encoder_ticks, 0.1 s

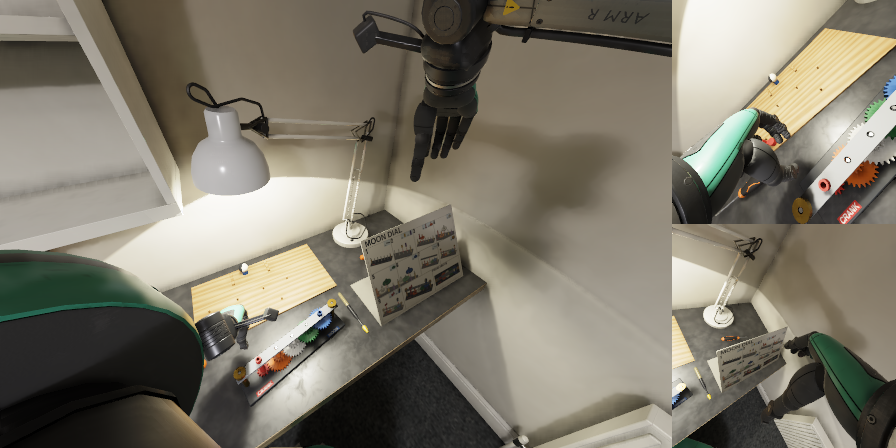R joints 117 8 -88 81 -101 89 -107, 489 86 574, 0 0 -100, 100 0 0, 96, tips 15 -12 123, 21 106 124, 4 106 125, -13 107 122, -28 104 102. L joints -52 35 13 131 -4 -67 76, 230 404 126, -2 0 -100, -63 -78 1, 40, tips 15 -17 125, 24 -73 125, 6 -73 125, -10 -40 66, -22 -40 59. Torso joints 392. Base. Camera 83 41 725, 70 38 -60, 47 -88 -1
3374,2141,1047,2972,900,3059,828,96,15,-12,123,21,106,124,4,106,125,-13,107,122,-28,104,102,1458,2446,2197,3541,2002,1287,2913,40,15,-17,125,24,-73,125,6,-73,125,-10,-40,66,-22,-40,59,392,0,0,2048

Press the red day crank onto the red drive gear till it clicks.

3374,2142,1047,2972,900,3059,828,96,15,-12,123,21,106,124,4,106,125,-13,107,122,-28,104,102,1474,2472,2214,3509,2037,1320,2885,40,15,-17,124,24,-72,125,6,-72,125,-10,-40,65,-21,-39,58,392,0,0,2048
